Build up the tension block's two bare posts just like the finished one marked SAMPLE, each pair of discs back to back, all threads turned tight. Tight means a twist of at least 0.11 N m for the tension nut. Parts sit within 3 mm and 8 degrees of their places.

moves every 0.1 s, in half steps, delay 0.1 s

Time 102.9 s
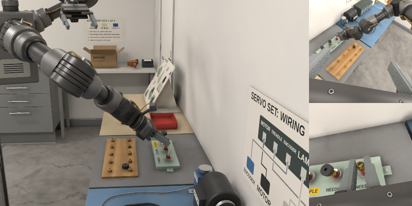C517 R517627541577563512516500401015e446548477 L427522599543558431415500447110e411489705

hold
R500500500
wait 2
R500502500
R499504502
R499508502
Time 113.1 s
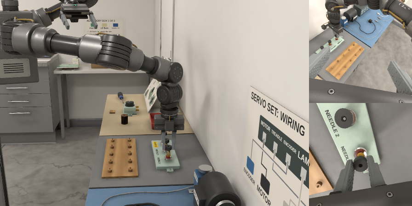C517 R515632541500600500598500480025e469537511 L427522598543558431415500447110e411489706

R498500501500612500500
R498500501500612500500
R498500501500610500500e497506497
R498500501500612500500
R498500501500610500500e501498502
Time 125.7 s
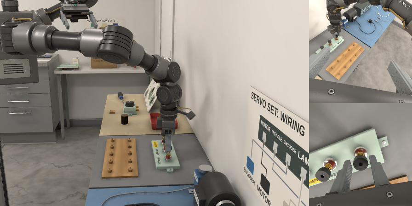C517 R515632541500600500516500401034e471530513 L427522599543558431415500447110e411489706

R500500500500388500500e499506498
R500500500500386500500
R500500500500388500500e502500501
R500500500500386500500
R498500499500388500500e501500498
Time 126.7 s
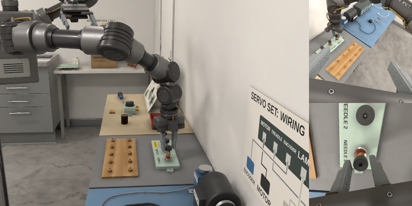C517 R515632541500600500590500543034e471528514 L427522599543558431415500447110e411489706

R500500500500500500487
hold
hold
hold
hold
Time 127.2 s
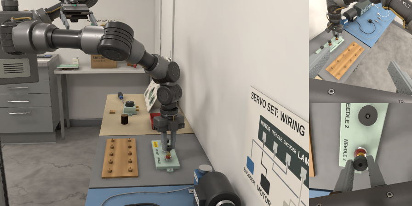C517 R515632541500600500590500544025e471528514 L427522599543558431415500447110e411489706

hold
R498498499500508500495
R498500499500546500500
R498500499500586500500
R498498499500608500500
R498498499500610500500
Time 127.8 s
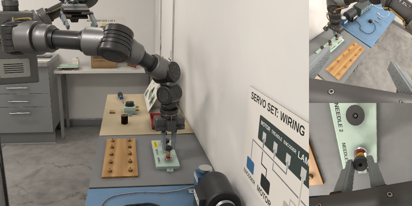C517 R515632541500600500600500502025e470531513 L427522599543558431415500447110e411489706

R498498499500610500500
R498498499500612500500
R498498499500612500500
R498498499501610498500
R498498499501610498500
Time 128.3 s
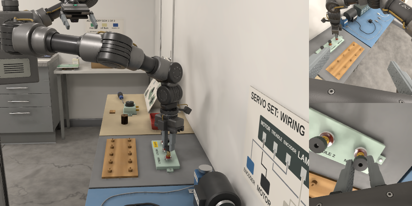C517 R515632541500600500554500416025e469536511 L427522599543558431415500447110e411489706

R498498499500612500500
R498498499502612501500
R498498499502610501500
R498498499500610500500e500504500
R498498499500612500500
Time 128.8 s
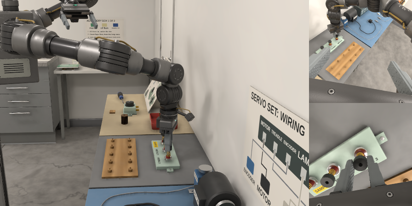C517 R515632541500600500456500410025e468541510 L427522599543558431415500447110e411489706

R498498499500610500500e500498500
R498498499500612500500e500496500
R498498499500612500500e503492503
R498498499500612500500
R498498499500610500500e498498499
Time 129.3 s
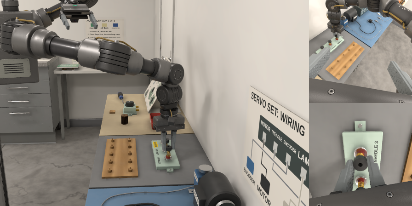C517 R515632541500600500400500491025e468541510 L427522599543558431415500447110e411489706

R498498499502610501500
R498498499500610500500e498496499
R498498499500612500500
R498498499500610500500e500496500
R498498499502612501500
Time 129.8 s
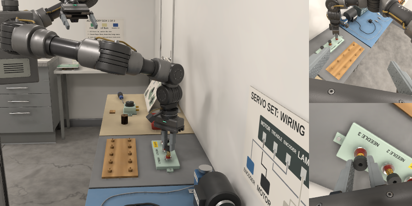C517 R515633541500600500440500580025e468541510 L427522599543558431415500447110e411489706

R498498499502612501500e504496501
R498498499500604500500
R498498499500574500500
R498498499500542500510
R498498499500518500509
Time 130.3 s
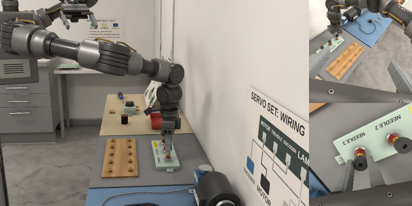C517 R515633541500600500520500598025e468542510 L427522599543558431415500447110e411489706

hold
hold
hold
hold
hold
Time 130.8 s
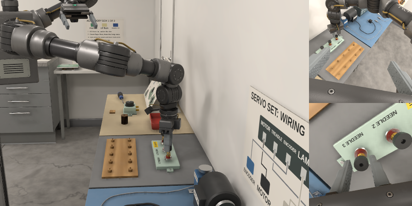C517 R515632541500600500525500597034e468542509 L427522599543558431415500447110e411489706

hold
R499498502500454500500e503488503
R499498502500408500500
R500500500500388500500
R500500500500386500500
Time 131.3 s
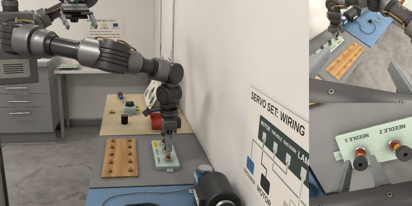C517 R515632541500600500472500596034e469539510 L427522599543558431415500447110e411489706

R500500500500388500500e503478505
R500498500500386500500
R500498500498386499500
R499500502498388499500
R498500501500388500500e504476507
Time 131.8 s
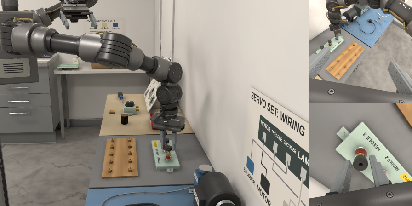C517 R515632541500600500403500524034e470534511 L427522599543558431415500447110e411489706

R500500500500388500500
R501498498500388500500
R498500499500386500500e501492502
R500500500500386500500e498498501
R500500500498388499500
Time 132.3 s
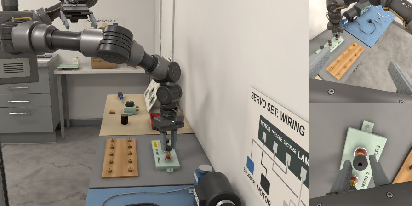C517 R515632541500600500430500428034e470530513 L427522599543558431415500447110e411489706

R500498500498388499500e502502501
R499498502500386500500
R499500498500386500500e499502496
R500500500500386500500e499506498
R500500500500388500500
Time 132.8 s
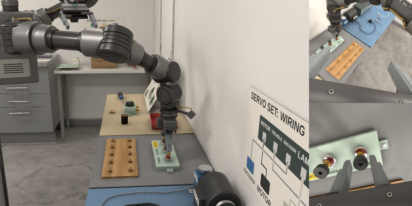C517 R515632541500600500526500403034e470531513 L427522599543558431415500447110e411489706

R500500500500386500500e500500500
R499500502500386500500
R498500499500388500500e501500498
R500498500500386500500e501502498
R501500498500388500500
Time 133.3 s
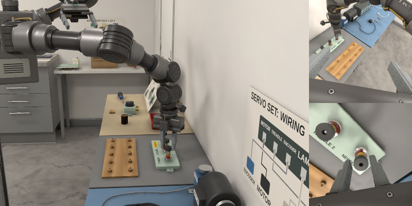C517 R515632541500600500597500474034e470530513 L427522599543558431415500447110e411489706

R500500500500388500500e499498502
R499498502500396500500
R500500500500434500500
R500498500500476500500
R500498500500496500500
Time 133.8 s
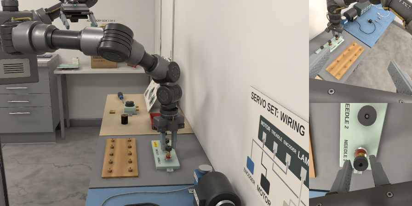C517 R515632541500600500590500543034e471529514 L427522599543558431415500447110e411489706

R500500500500500500487
hold
hold
hold
R498500499500508500500
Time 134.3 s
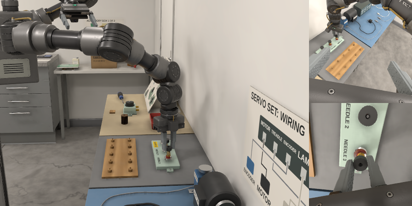C517 R515632541500600500590500543025e471529514 L427522599543558431415500447110e411489706

R498500499500546500495
R498500499500586500500
R498500499500606500500
R498500499500610500500
R498500499500612500500
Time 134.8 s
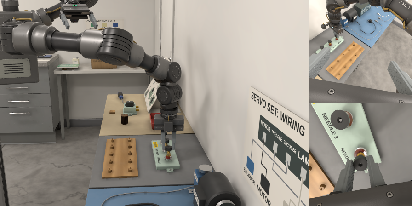C517 R515632541500600500596500472025e470533512 L427522599543558431415500447110e411489706

R498500499500610500500
R498500499500610500500
R498500499500610500500
R498500499500612500500
R498500499500612500500
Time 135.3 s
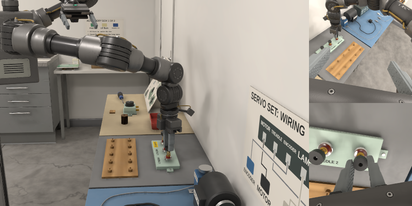C517 R515632541500600500526500403025e469538511 L427522599543558431415500447110e411489706

R498500499500610500500
R498500499500610500500e495506497
R498500499501612498500
R498500501500612500500e498498499
R498498501502610501500
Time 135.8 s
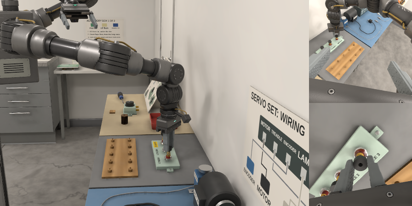C517 R515632541500600500431500428025e468541510 L427522599543558431415500447110e411489706

R498498501502610501500e501494498
R498498499500610500500
R498498499500610500500e500498500
R498498499500612500500e500498500
R498498499500610500500e500494500
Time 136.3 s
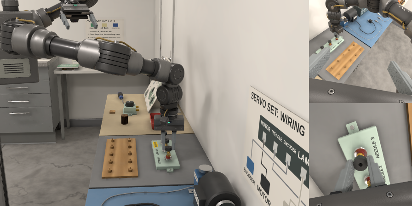C517 R515632541500600500402500521025e468541510 L427522599543558431415500447110e411489706

R498498501500610500500
R498498501500610500500e498496499
R498498499500610500500
R498498499500612500500e500496500
R498498499500612500500
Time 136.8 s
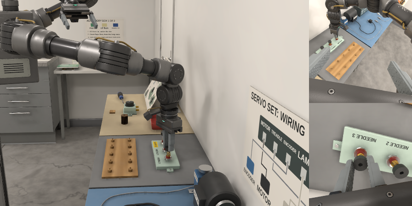C517 R515632541500600500467500594025e469541510 L427523599543558431415500447110e411489706

R500498500500604500500
R500498500502576501500e500506500
R500498500501542498510
R500498500501516498509
hold
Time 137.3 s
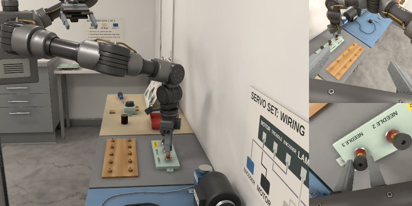C517 R515632541500600500524500597032e468542510 L427522599543558431415500447110e411489706

hold
R500500500500500500500
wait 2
R498500501500456500500
R498498501500412500500
R500498500500392500500
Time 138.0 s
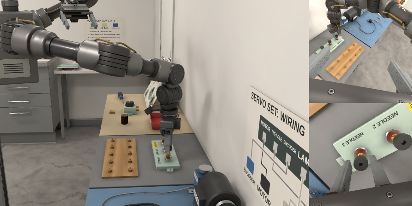C517 R515633541500600500504500600034e468541509 L427522599543558431415500447110e411489706

R500500500500390500500
R499500502500392500500e505480505
R500498500498392499500
R500498500498390499500
R500500500500390500500
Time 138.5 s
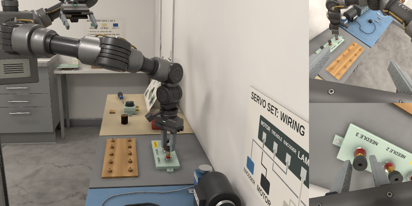C517 R515632541500600500418500557034e469536511 L427522599543558431415500447110e411489706

R500500500500392500500e504476507
R500500500500392500500
R500498500500392500500
R500498500500390500500
R499500502500392500500
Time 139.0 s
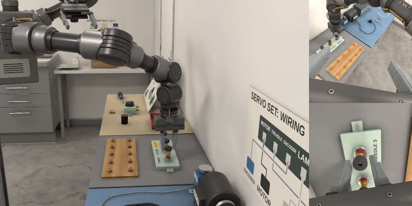C517 R515632541500600500408500461034e470531513 L427522599543558431415500447110e411489706

R499500502500392500500
R500500500500392500500e500502500
R500498500501392498500e496508491
R499500498501392498500
R498500499500392500500e502500501
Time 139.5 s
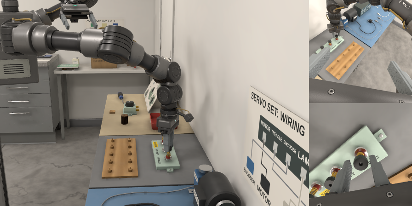C517 R515632541500600500483500401034e470530513 L427522599543558431415500447110e411488706

R500500500498392499500
R500498500498390499500e498502499
R500498500500390500500e499506496
R500500500500392500500
R500500500500392500500e500502500
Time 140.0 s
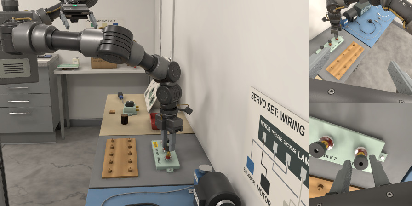C517 R515632541500600500574500433034e470530513 L427522599543558431415500447110e411489706

R500500500500398500500
R498500499500436500500
R499498502
hold
R500500500500500500482
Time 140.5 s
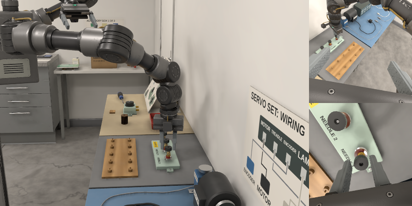C517 R515632541500600500599500485034e470530513 L427522599543558431415500447110e411489706

R500500500
hold
hold
R498500499500508500500
R498500499500544500500
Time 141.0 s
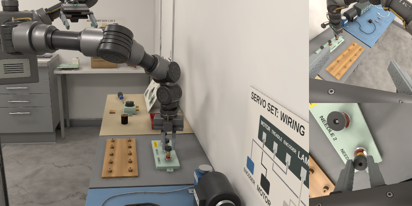C517 R515632541500600500599500485025e470530513 L427522599543558431415500447110e411489706

R498500499500584500500
R498500499500604500500
R498500499500606500500
R498500499502606501500
R498500499502608501500
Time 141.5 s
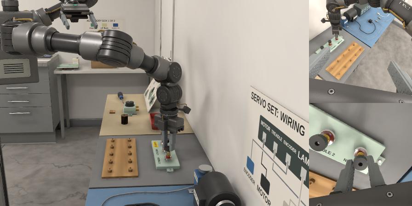C517 R515632541500600500559500419025e470535511 L427522599543558431415500447110e411489706

R498500499500608500500
R498500499500608500500
R498500499500608500500
R498500499500608500500e500512500
R498500499502606501500
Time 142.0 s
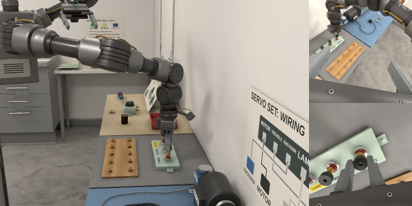C517 R515632541500600500464500407025e469540510 L427522599543558431415500447110e411489706

R498498499502606501500e501504498
R498498499500606500500
R498498499500608500500e503496503
R498498499500608500500
R498498499500608500500e500496500
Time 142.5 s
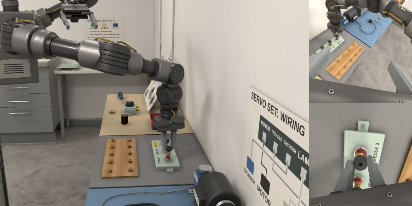C517 R515632541500600500402500479025e469541510 L427522599543558431415500447110e411489706

R498498499500606500500
R498498499500606500500e500496500
R498498499500608500500
R498498499500604500500e500498500
R498498499500590500500
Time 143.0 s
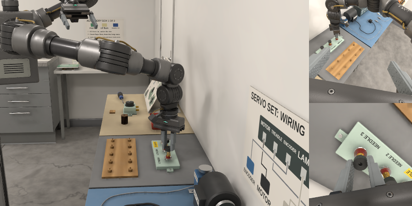C517 R515632541500600500428500570025e469541510 L427522599543558431415500447110e411489706

R498498499500576500500e500500500
R498498499500568500500e500496500
R498498499500566500500e500494500
R500498500500566500500
R502498501500562500500
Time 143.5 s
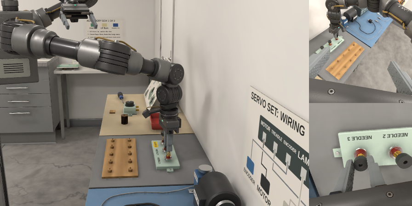C517 R515632541500600500488500599025e468541510 L427522599543558431415500447110e411489706

R502498501501542498500
hold
hold
R500498500500502500500
R500498500500502500512
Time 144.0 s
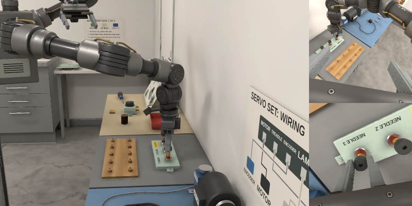C517 R515632541500600500511500599025e468542509 L427522599543558431415500447110e411489706

hold
hold
R500500500
R500498500
R500486500e502480499
R500470500501496498533e499464489
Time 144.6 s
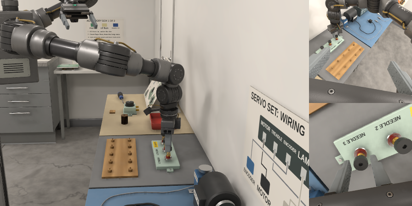C517 R515632541500600500512500599037e468540509 L427522599543558431415500447110e411489706

R498450501503482482500
R493436502506466464500
R479436501503454449500
R466442503502448440500
R453454506496448437500
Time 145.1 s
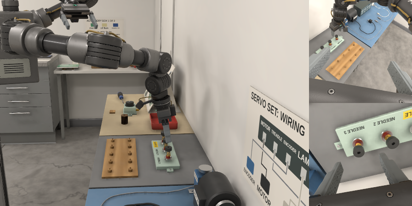C517 R513618541528596505485499599070e457533488 L427522599543558431415500447110e411489706

R446462508491450435500
R448470509488456439500
R450474507486462444500
R456478501487474457500
R466484497490486475500
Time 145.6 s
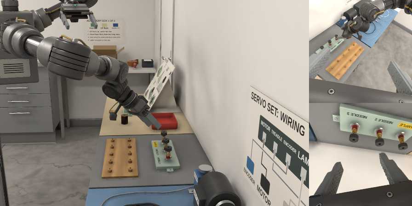C517 R499609543570570517453526584070e439537469 L427522599543558431415500447110e411489706

R479492501495494488500
R493498502
hold
hold
hold
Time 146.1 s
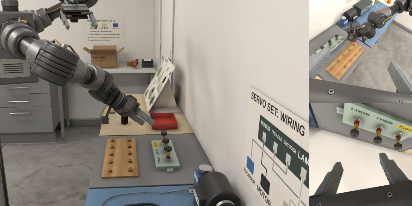C517 R496607543574565517452533581070e436538466 L427522599543558431415500447110e411489706

hold
hold
R499500502
hold
hold
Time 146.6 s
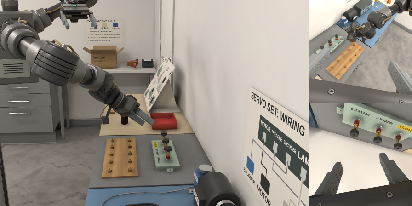C517 R496607543574565518452533581070e436538467 L427522599543558431415500447110e411489706

hold
hold
hold
hold
hold
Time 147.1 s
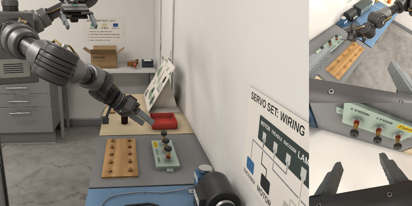C517 R496607543574565518452533581070e436538467 L427522599543558431415500447110e411489706

hold
hold
hold
hold
hold
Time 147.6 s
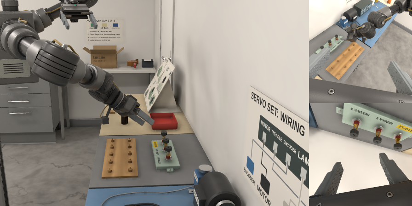C517 R496607543574565518452533581070e436538467 L427522599543558431415500447110e411489706

done
